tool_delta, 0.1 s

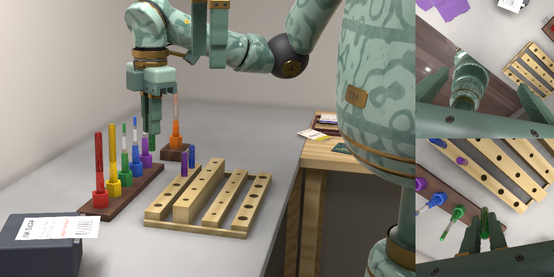R -104 284 1066, 1 100 0, 60 0 -80, 13. L 2 99 768, 0 100 0, -21 0 98, 110. Base. Camera 1238, 0 28 96, 100 -2 0

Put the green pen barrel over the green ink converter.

R493469473500500445495 L500500500 B500500500
